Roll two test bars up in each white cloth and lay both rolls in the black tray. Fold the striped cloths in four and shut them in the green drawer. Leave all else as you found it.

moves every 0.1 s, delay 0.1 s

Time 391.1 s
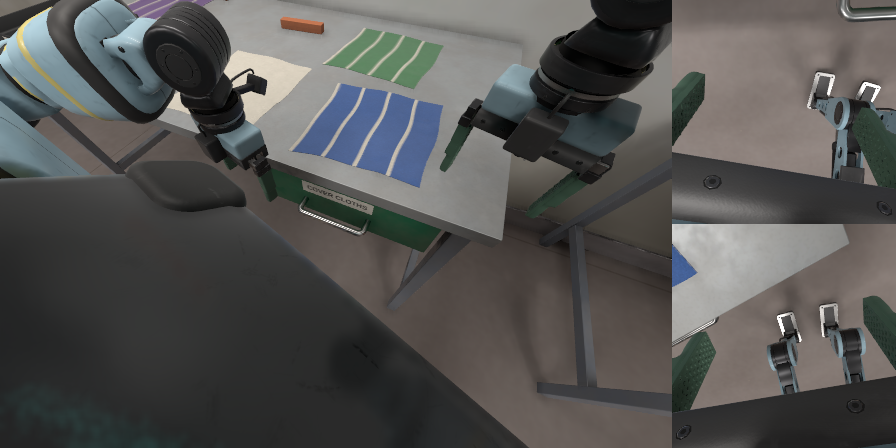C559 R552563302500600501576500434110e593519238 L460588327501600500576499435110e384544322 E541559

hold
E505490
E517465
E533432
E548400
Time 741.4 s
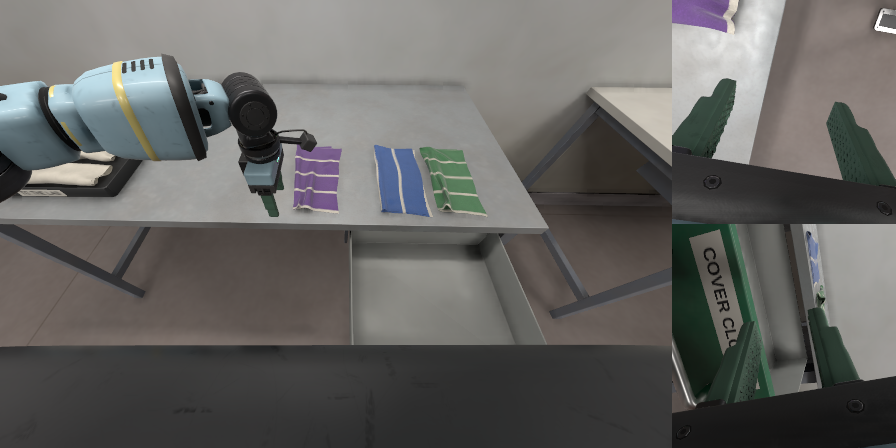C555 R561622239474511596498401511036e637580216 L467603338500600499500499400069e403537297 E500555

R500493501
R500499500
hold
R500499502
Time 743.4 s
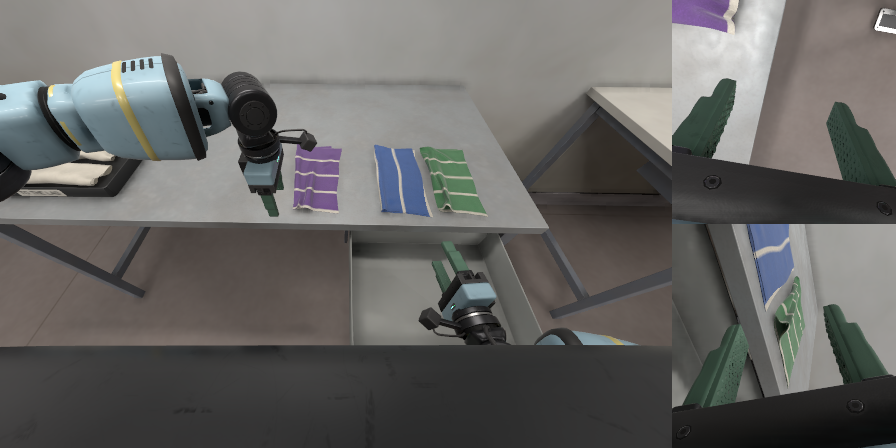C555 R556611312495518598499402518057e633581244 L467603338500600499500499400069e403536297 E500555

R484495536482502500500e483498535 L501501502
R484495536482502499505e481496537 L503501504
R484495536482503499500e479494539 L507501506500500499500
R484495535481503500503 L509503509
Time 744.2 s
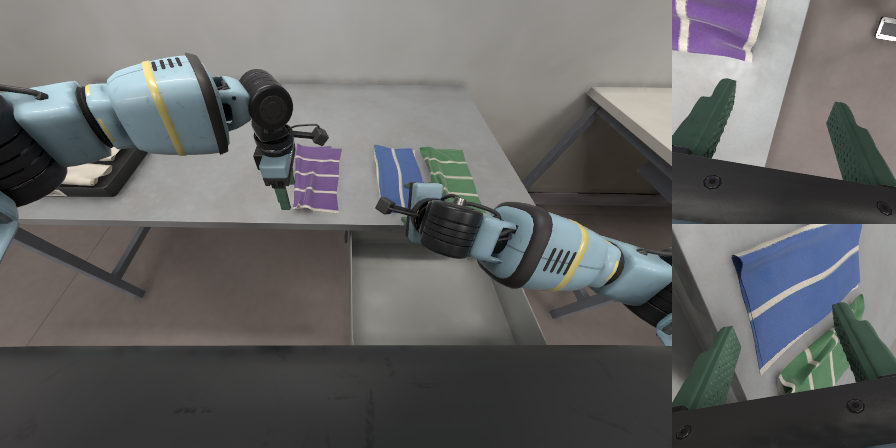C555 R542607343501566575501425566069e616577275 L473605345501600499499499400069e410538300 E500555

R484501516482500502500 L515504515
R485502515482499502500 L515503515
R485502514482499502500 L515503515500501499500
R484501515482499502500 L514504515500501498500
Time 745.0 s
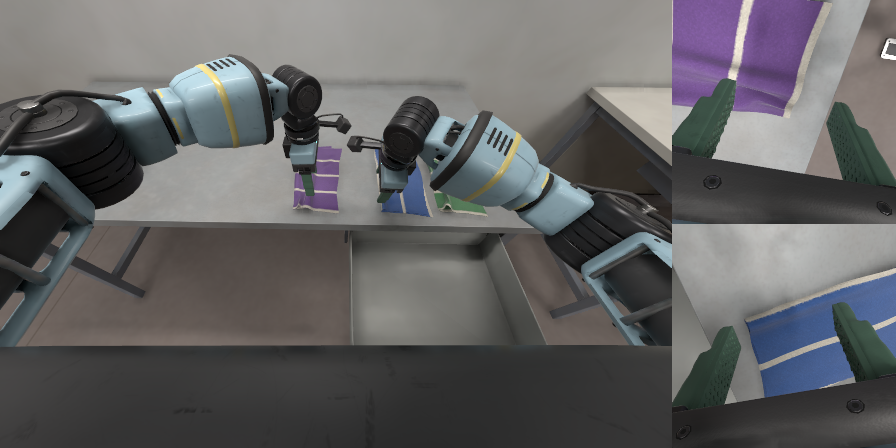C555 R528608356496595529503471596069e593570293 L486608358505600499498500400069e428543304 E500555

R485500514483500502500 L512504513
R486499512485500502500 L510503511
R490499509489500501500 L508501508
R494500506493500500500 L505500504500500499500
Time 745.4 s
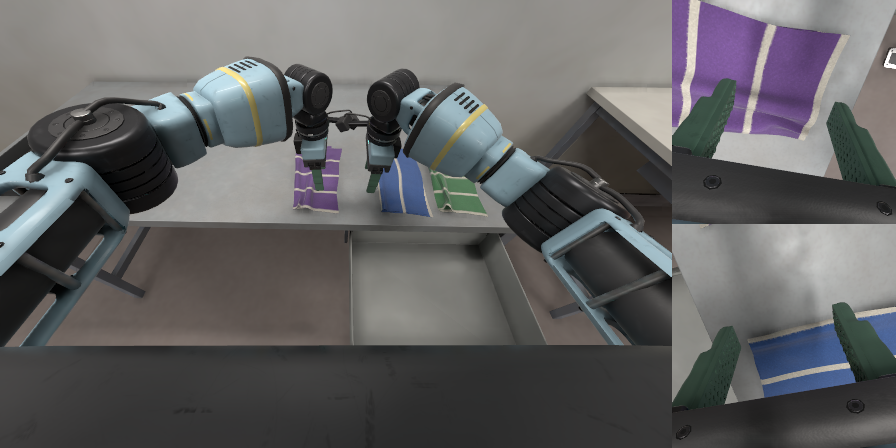C555 R522608362493600505502495600069e576565300 L491609363506600500498500400069e438545304 E500555

R498500503497500500500 L502500502
R499500501
hold
R501500500500500500500
hold
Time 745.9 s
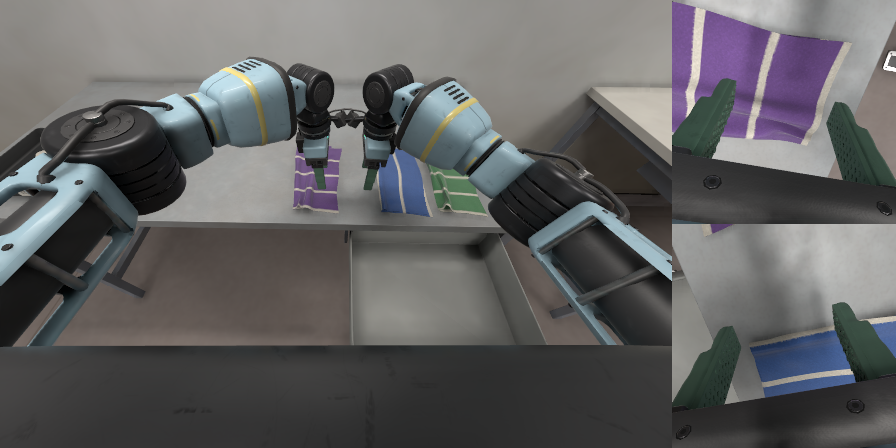C555 R521608363493600501502500600069e570562301 L492609364507600500498500400069e440546304 E500555

B504504499
B510512498
B517520498
B523526497
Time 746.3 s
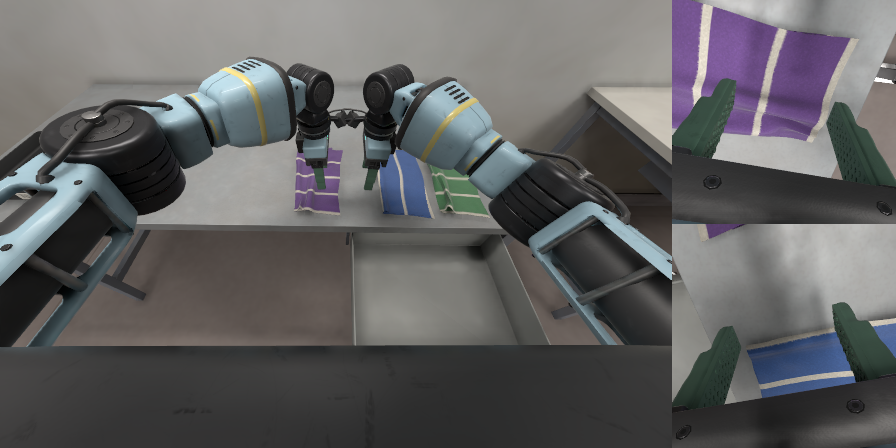C555 R520608363492600501502500600069e571562301 L491609364507600500498500400069e440546304 E500555

B526529496
B526530496
R500500500 B524529497
B521524497
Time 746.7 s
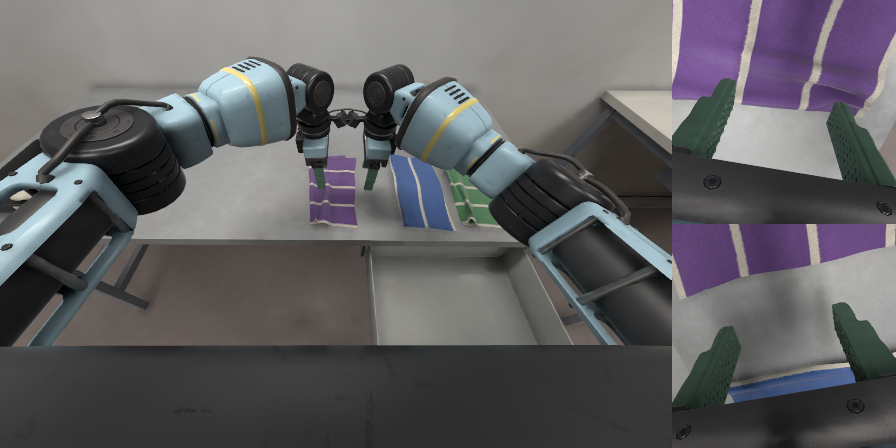C555 R521608363493600500502500600069e572562300 L492609364507600500498500400069e442546302 E500555

B516518498
B509510499
hold
hold
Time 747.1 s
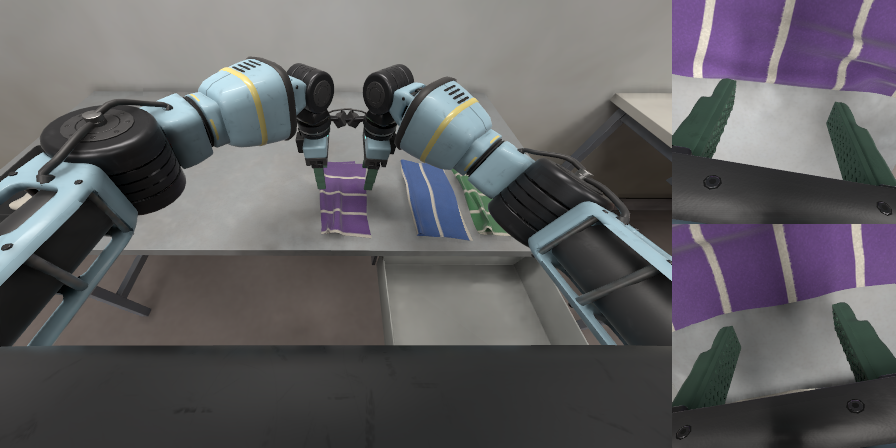C555 R521608363493600500502500600069e571562300 L492610364507600499498500400069e441546303 E500555

R499503499 L501502499 B500500500
R496508502 L500508502
R491516505 L499516505
R489521505500501500500 L501520504500501500500
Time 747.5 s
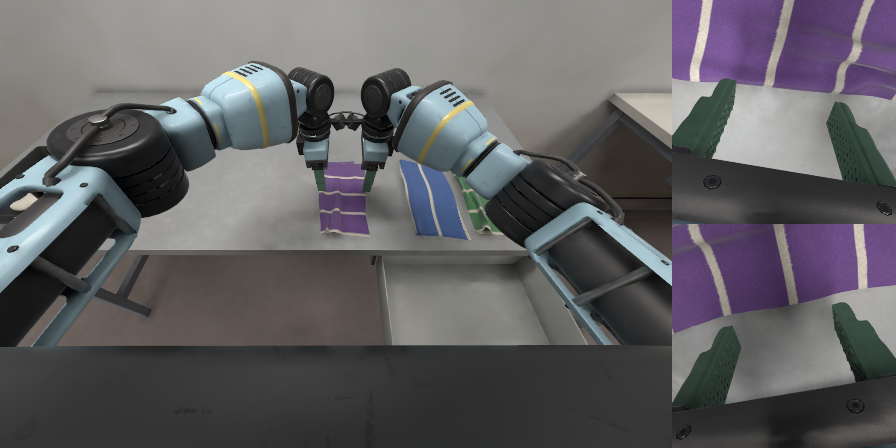C555 R520610363493600500502500600069e569563301 L492612364507600500498500400069e441547304 E500555

R491524503 L503523503
R492523503 L502524503
R494521503 L501521503
R497517502500501500500 L500517502
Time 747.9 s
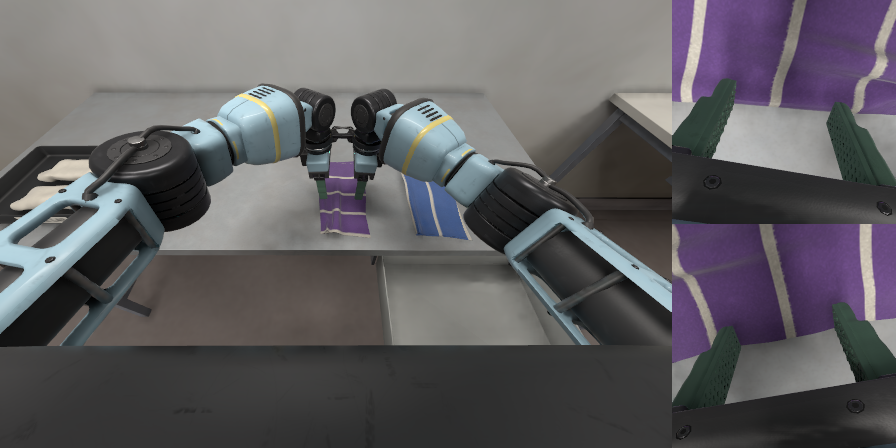C555 R515620365493600500503500600069e562566300 L492622366507600499497500400069e446553303 E500555

R499512500 L500511500
R500507500 L501506500
L500503500
hold
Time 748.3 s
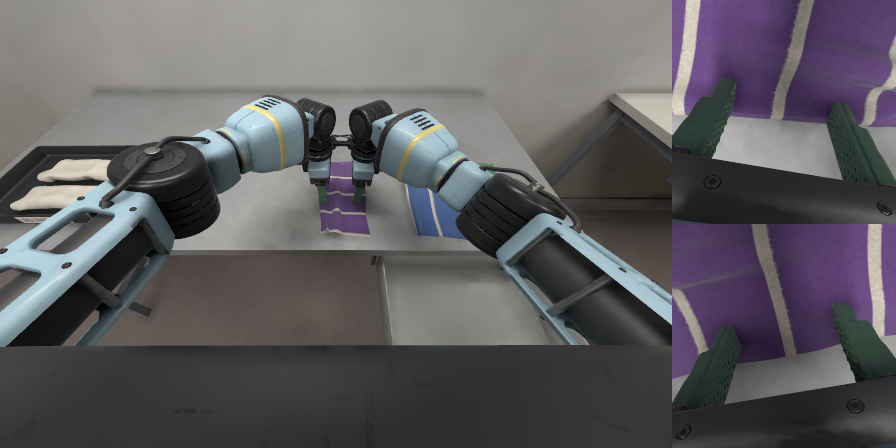C555 R515625365493600500504500600069e560567300 L493626366507600500497500400069e449556302 E500555

R500500500
hold
hold
R500502500 L500502500
R500504500 L500504500
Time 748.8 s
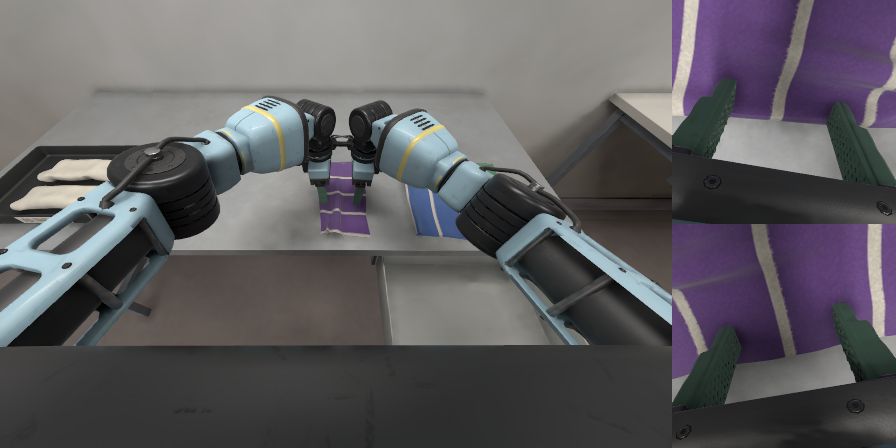C555 R515625365493600500504500600069e560567300 L492626366507600500497500400069e448556302 E500555

R500504500 L501505500
R500504500 L501504500
R499504500 L500504500
R499505500 L500504500
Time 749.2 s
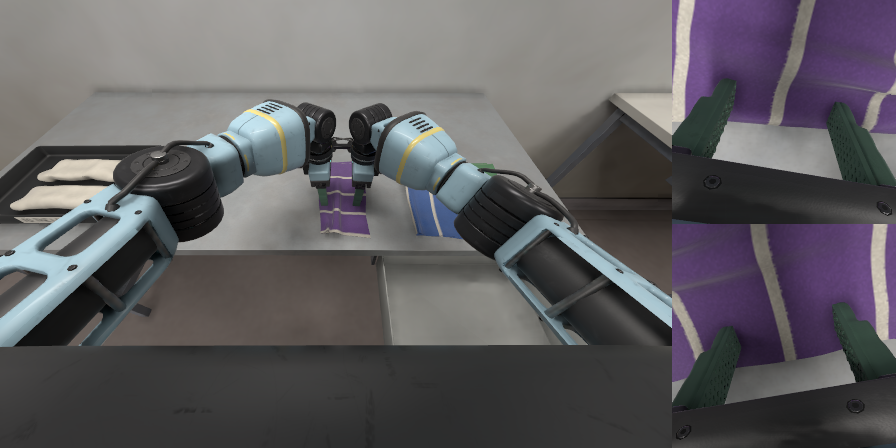C555 R515627365493600500504500600069e559568300 L493628366507600500497500400069e449557302 E500555

L500504500
hold
L500505500
hold
hold
L500504500
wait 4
L500504500500501500500
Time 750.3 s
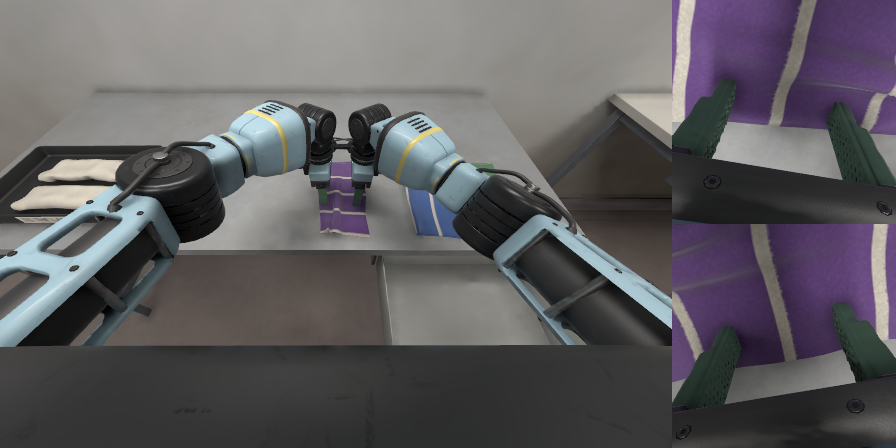C555 R515627366493600500504500600069e559568300 L493628367507600500497501400069e450557302 E500555

hold
hold
R500504500500500500490 L500504500500500500490
R499504500500500500490 L500505500500500500490
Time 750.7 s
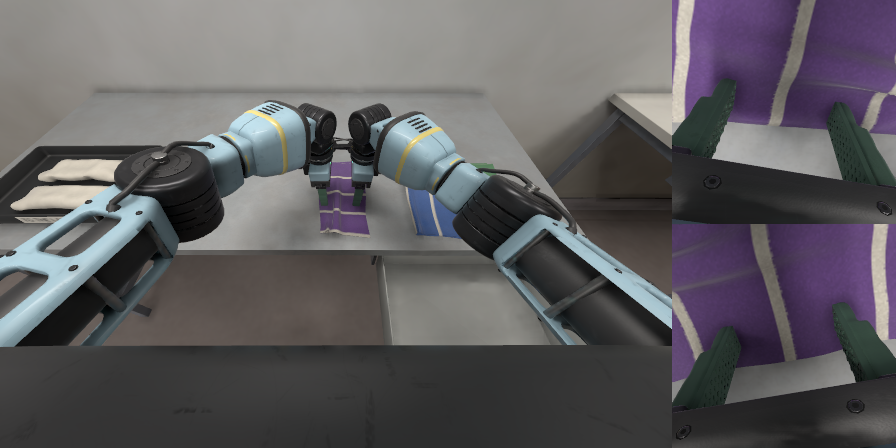C555 R515627366493600500504500600069e559568300 L493628366507600501496501400069e449557302 E500555

R499505500499500501496 L500505500500500500495
R500505500499500501503 L500504500499500500503
R500505500500500500490 L500504500499500500490
R500505500500500500490 L500505500500500500490
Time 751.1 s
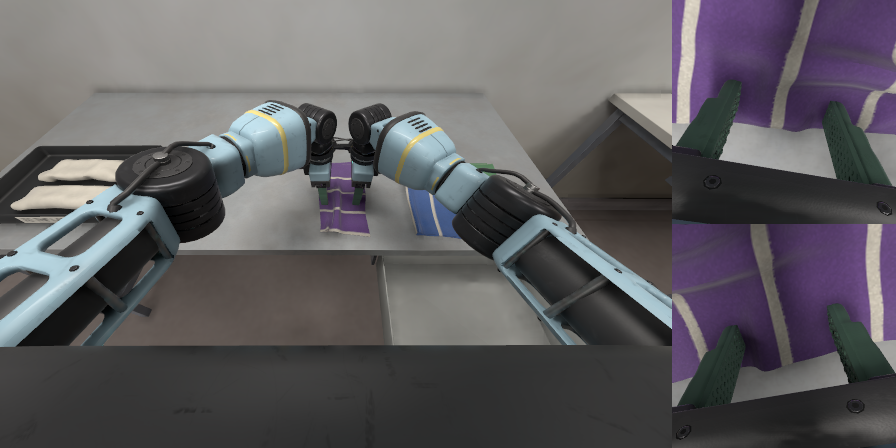C555 R515627366493600500504500600062e559568300 L493628366506600500496501400062e450557302 E500555

hold
L500505500500500500503
R500505500500500500492 L500505500499500500493
L500504500499500499490
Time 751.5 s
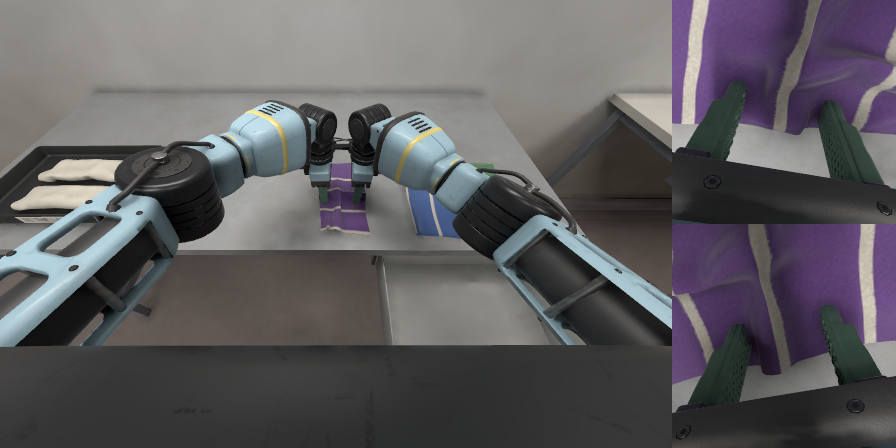C555 R515627366493600500504500600052e559568300 L493628367506600501496501400055e450557302 E500555

hold
L500505500500500500500
hold
hold
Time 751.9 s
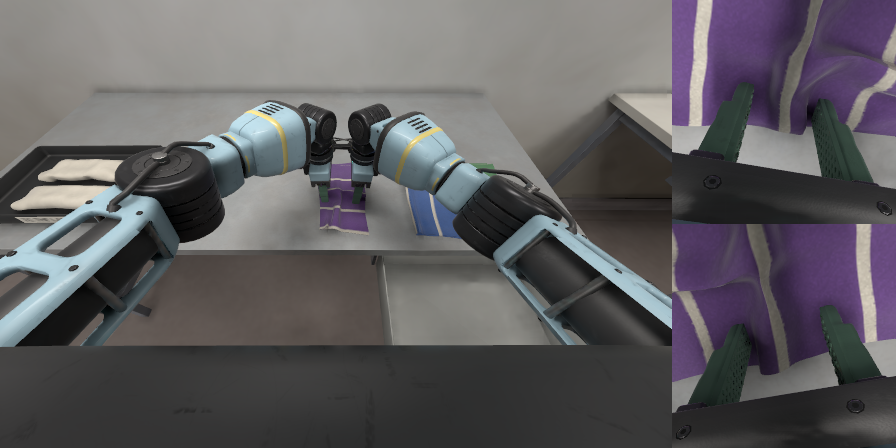C555 R515627366493600501504500600048e559568300 L493628367507600501496501400045e450557302 E500555

hold
L500504500500500500503
R500506500499500500492 L500505500500500500492
L500504500499500500490
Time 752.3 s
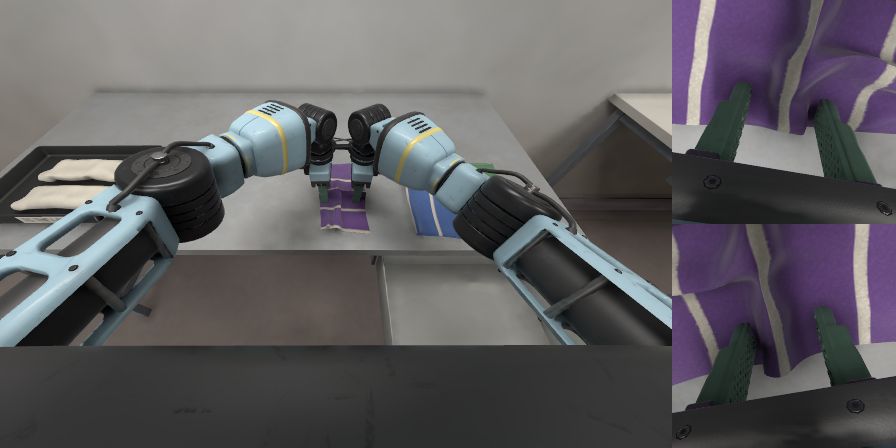C555 R515627366493600500504500600038e559568300 L493628367506600501496501400048e450557302 E500555

R500505500
L500505500
R500505500500500500492 L500505500500500500490
L500505500500500500490
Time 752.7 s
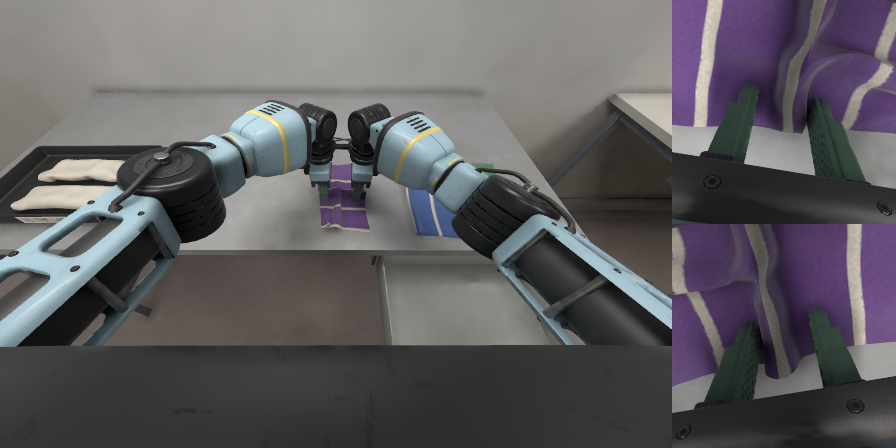C555 R515627366493600500504500600030e558568300 L493628367506600501496501400038e450557302 E500555

hold
L500504500499500499503
R500506500500500501492 L500505499499500499494
L500505499500500500490
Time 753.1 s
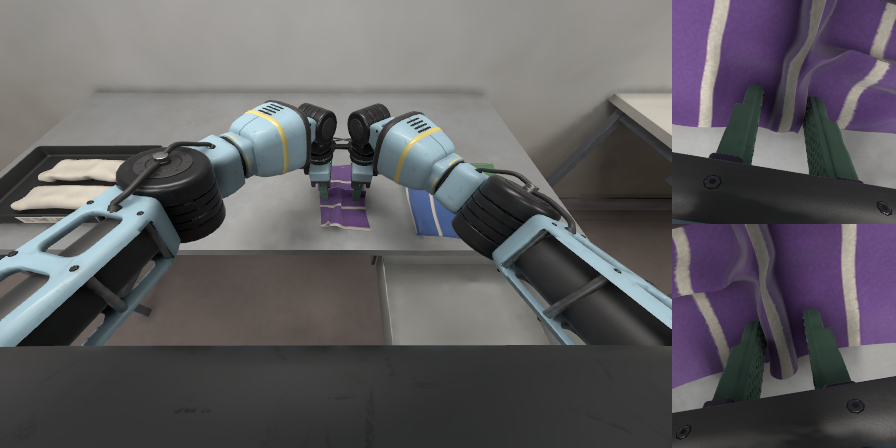C555 R515627366493600501504500600023e559568300 L493628367507600501497501400031e450557302 E500555

R501505500 L500505500500500500490
R501505500499500500500 L500505500499500500490
hold
hold
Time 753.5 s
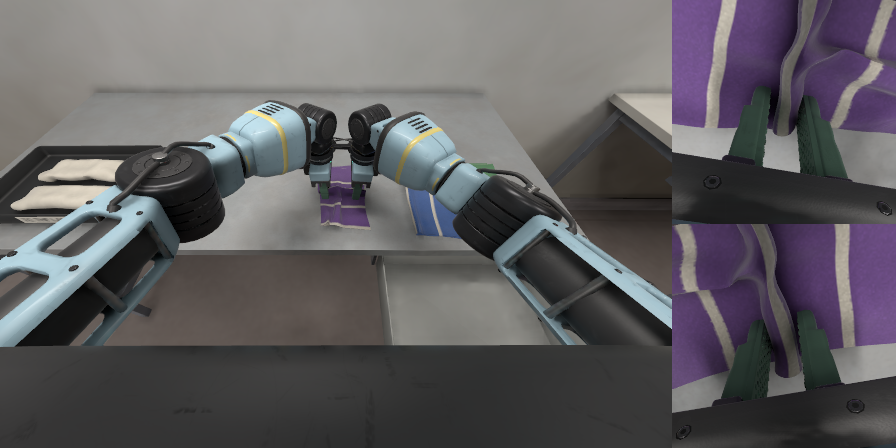C555 R515627366493600500504500600021e559568300 L493628367507600501497501400021e450558302 E500555

R500506500500500500492 L500504499500500500492
hold
R501505500 L500505500
hold
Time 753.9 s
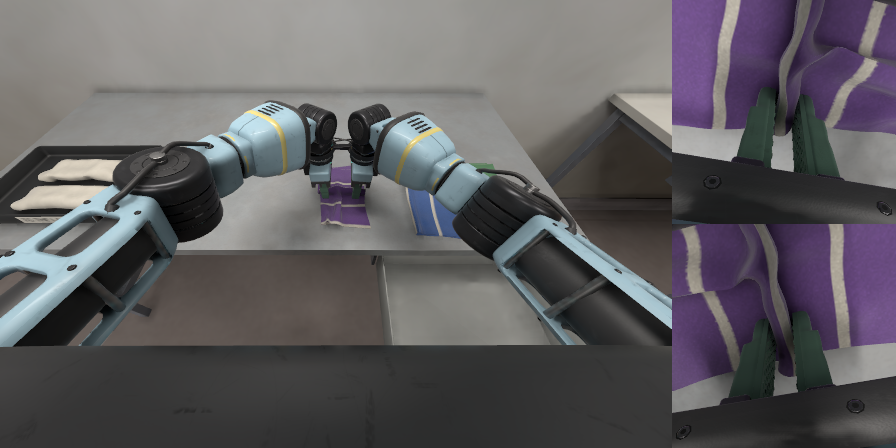C555 R514627366493600501504500600015e559568300 L493628366507600501497501400014e449557302 E500555

R501505500499500500493 L500505500499500500493
R500506500499500500493 L500505500499500500493
hold
hold
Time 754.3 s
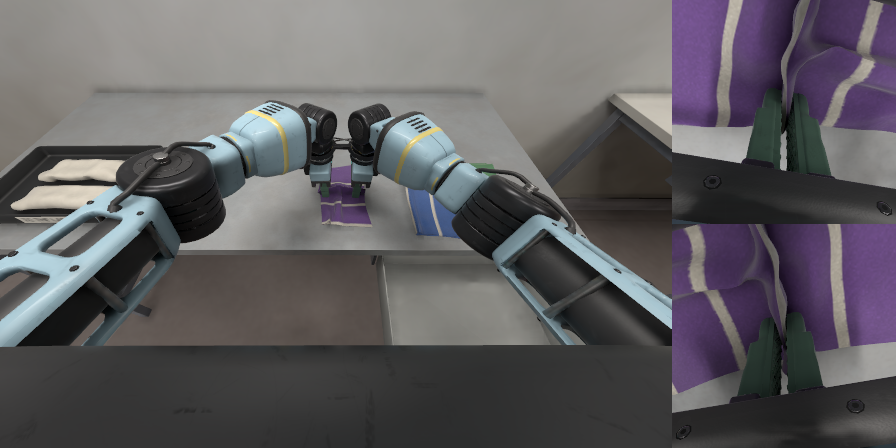C555 R514627366493600500504500600007e559568300 L493628367507600501497501400007e450558302 E500555

R500505501
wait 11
R500506500
hold
R501505500
hold
hold
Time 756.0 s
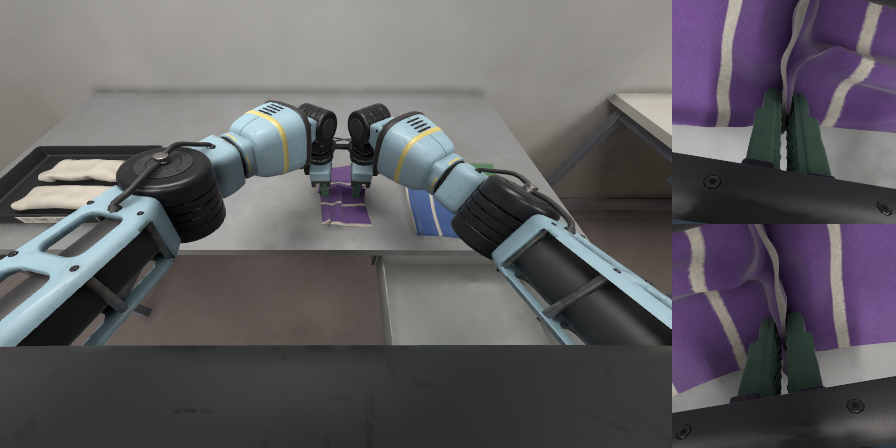C555 R514627366493600500504500600006e558568300 L493628367507600501497501400007e450558302 E500555

hold
R500506500 L499504500
hold
L500505500
R500505500
hold
hold
hold
hold
hold
hold
hold
R500506500
hold
R500505500
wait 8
R500506500
hold
R500505500
hold
hold
hold
hold
hold
hold
hold
R500506500
hold
R500505500
hold
hold
hold
hold
hold
hold
R500504500 L499504500
R500502500 L499502500
R500498500 L500498500
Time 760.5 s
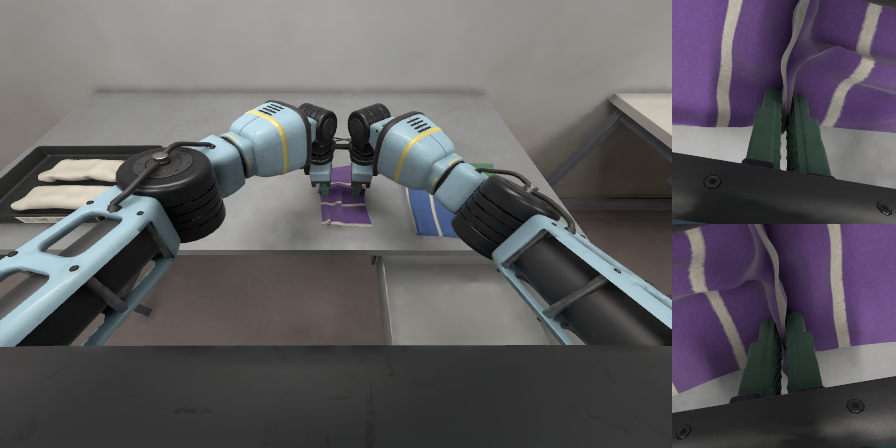C555 R514627366493600500504500600006e558568300 L493628366507600501497501400007e450558302 E500555

R501494500 L500493500
R501488500500500500495 L499487500
R500483499 L499483499500501500495
R499479498 L499480498
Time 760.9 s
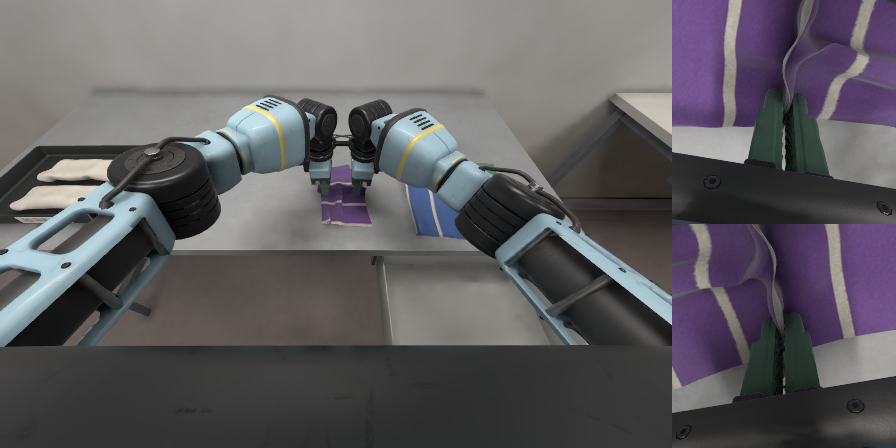C555 R515624365493600500504500600004e560567300 L493625366507600500497500400005e448556302 E500555

R500477498 L500477497
R501475497 L500474496
R500472495 L500472495
R500470494 L500470494
